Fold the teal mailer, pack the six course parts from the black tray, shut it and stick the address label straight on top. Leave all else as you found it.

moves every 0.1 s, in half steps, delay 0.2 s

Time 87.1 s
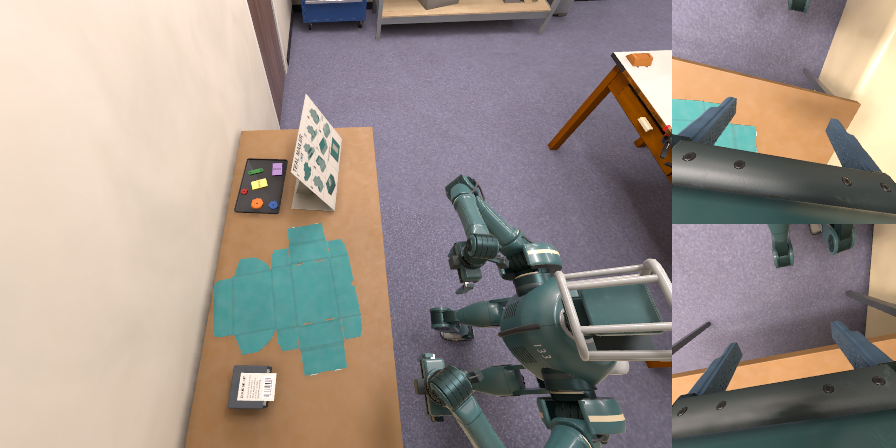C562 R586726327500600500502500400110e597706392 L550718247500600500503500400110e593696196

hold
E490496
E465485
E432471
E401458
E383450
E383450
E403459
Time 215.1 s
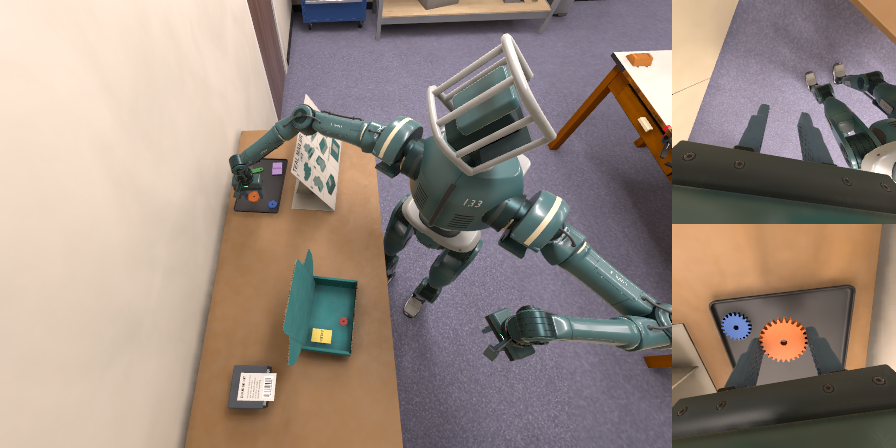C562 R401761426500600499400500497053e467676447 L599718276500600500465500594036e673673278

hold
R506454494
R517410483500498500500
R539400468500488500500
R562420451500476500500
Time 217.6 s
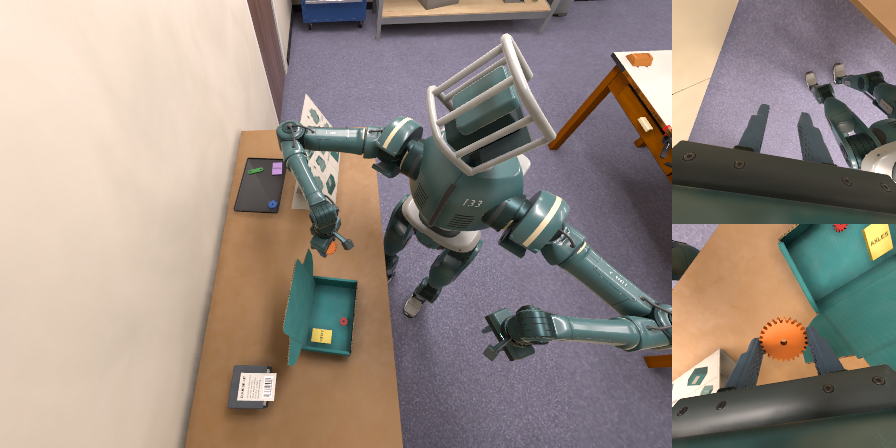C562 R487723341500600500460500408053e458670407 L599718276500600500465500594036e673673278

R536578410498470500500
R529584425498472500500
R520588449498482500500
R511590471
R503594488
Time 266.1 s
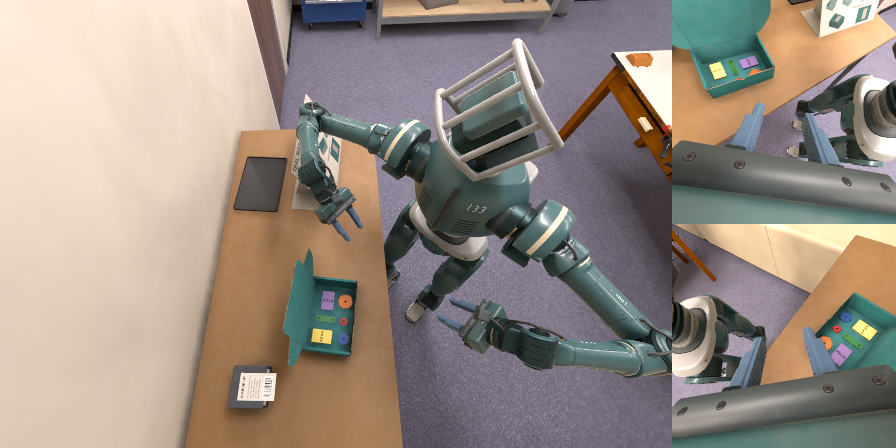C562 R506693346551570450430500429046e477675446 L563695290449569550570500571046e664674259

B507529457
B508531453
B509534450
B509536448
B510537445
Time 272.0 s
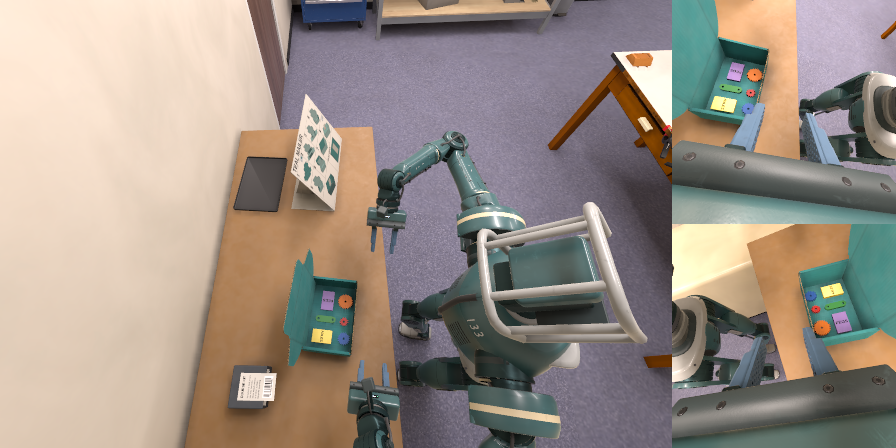C562 R527709339491570429401500513046e588691423 L517711259509569571599500487046e555690161

R500538500e500540500 L500538500e500540500
R500538500e500538500 L500538500e500538500
R500528500e498534500 L500528500e498534500
Re496524500 Le500524500
hold
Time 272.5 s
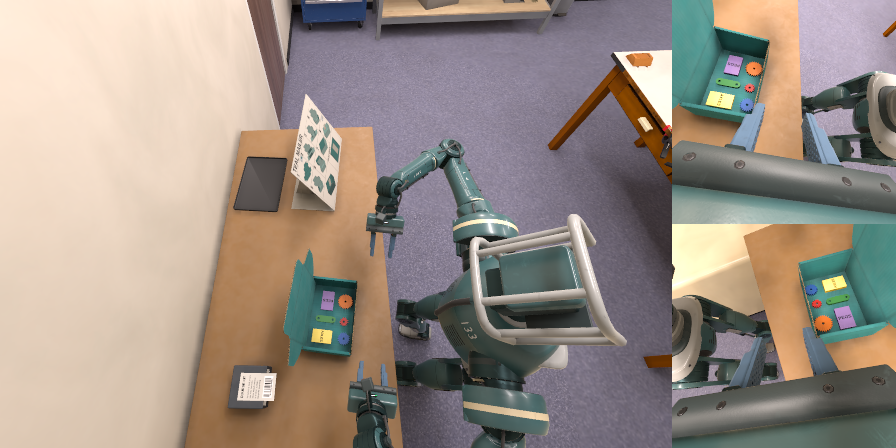C562 R527719339491570429401500513046e588701423 L517721259509569571599500487046e555699161

hold
hold
hold
R453500515508500497500 L453498493492500499500
R407498530516500496500 L404496486484500500500
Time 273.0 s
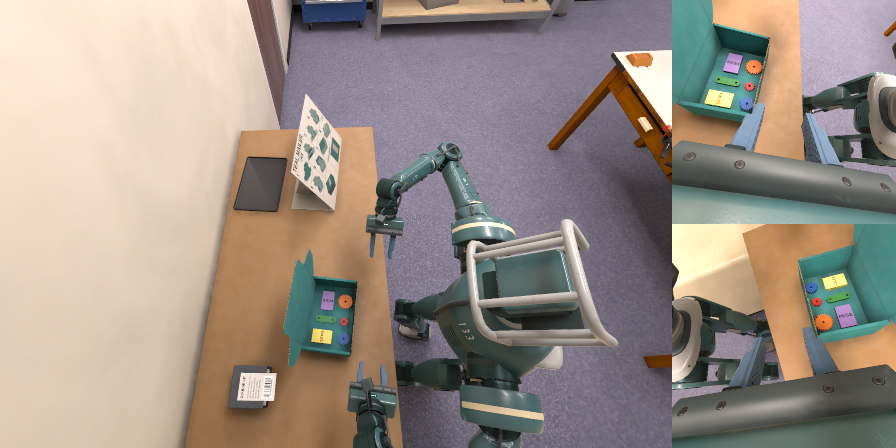C562 R526719339491570429401500513046e588702423 L516721259509570571599500487046e555701161

R379500537518500496500 L378498487482498498500
R381500537518500496500 L382498487482498498500
R385498537520500496500e401492457 L386494484480498500500
R385498537520500496500e406482452 L384494485480498502500e426482562
R384498539520500496500e412476445 L382496485480498500500e431476566
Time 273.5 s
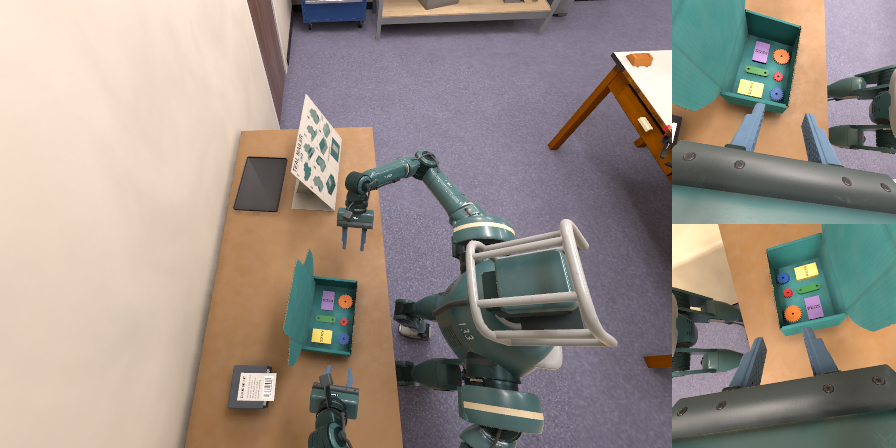C562 R500719348495579439401503512046e563704415 L489720256510579560599497488046e534703174

R387500537520502496500 L386498486480498500500
R402510527518502498500 L405512494482498500500
R421526511516500498495 L426528504486500502495
R451548491 L458548519
R475564475504500500495 L483562530496500502495
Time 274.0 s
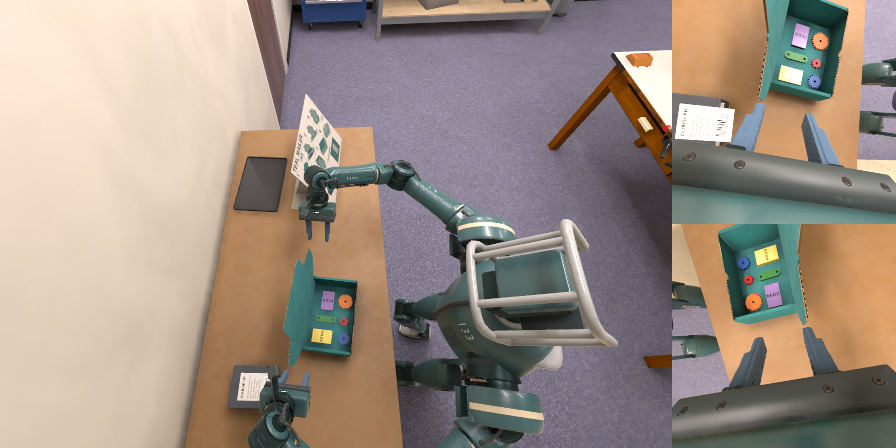C562 R474721355498587451401505513045e542699400 L463722254510587548599494490046e518698191

R493566469500502502495 L500566532498498502495
R497556468 L503556532
R500540480500500502495 L504538520500500500495
R501520490 L501520510500500500500
R502508496500500500495 L500508504500498500495
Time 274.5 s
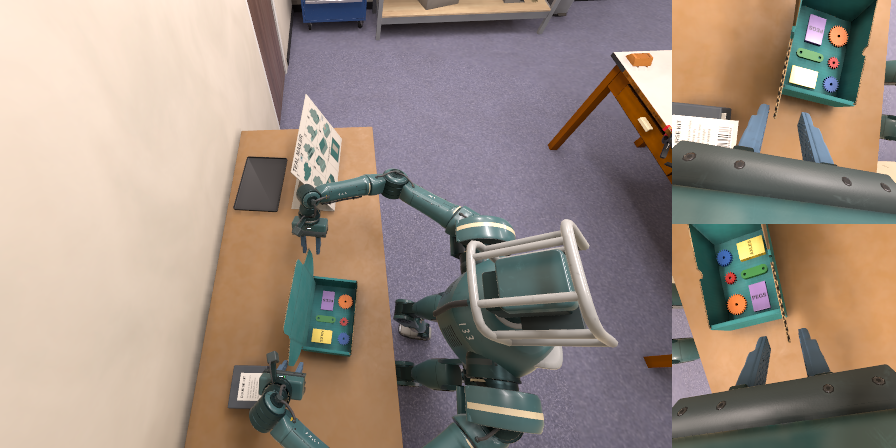C562 R470735348498588453401505513031e540705398 L461736261509588546599495490031e517704194

R500502498500502500500 L502502502
R500500500500504500495 L502500500500498500495
R504500500500508500500 L504500500500494500500
R514500496502528500495 L514498500500472500495
R525498491502550500500 L524498501498448500500
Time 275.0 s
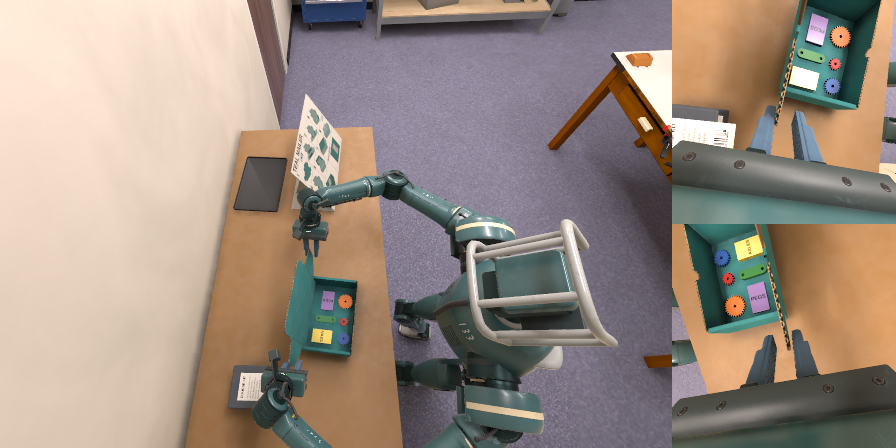C562 R471736348497588453401505516021e541706398 L462737261508588546600495492021e517704194

R531496489502564500495 L533498504496436500495
R531496485502566500500 L533498508496434500500
R528498481502566500497 L530498513498434500497
R528498477500566500500 L528500515498434502500
R525500473500566502497 L528500519498434502497
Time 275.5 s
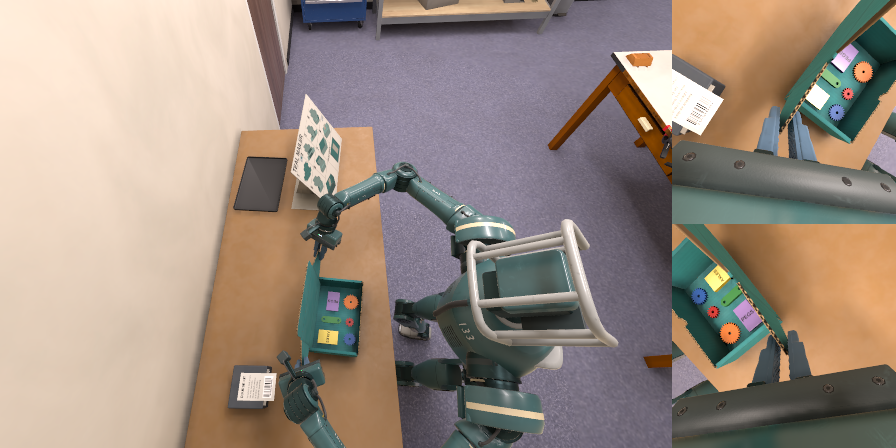C562 R477735345474590464423503564007e550705407 L469737263483590541590496544008e524703183

R523502469500566504500 L529502523500432504500
R519504474503566506500 L524504519501432508500e489488511
R519506472501566508500e474490479 L525506523501432510497
R517508470499566510500e464498468 L523508526503434510500
R517510468497566512500e457502460 L521512526506434513500
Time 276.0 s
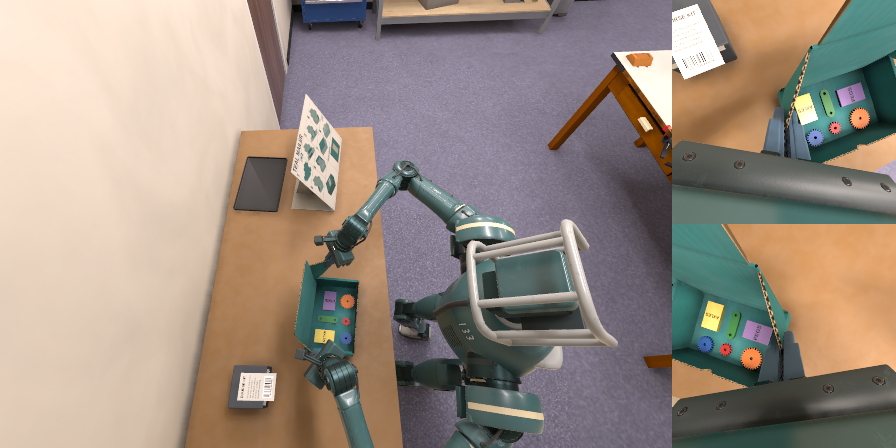C562 R484736336452587489477499597003e548704406 L477737269456587521545501590002e523701185

R517514468496562521500 L523516526508438519505
R519520472497556528500 L525522525511444527500
R526530477498540538500 L528532517512460537500
R531538485499524548500e487532477 L531540509511476547500e488534534
R527534491501508542500e495514489 L526538503509492541500e496518519
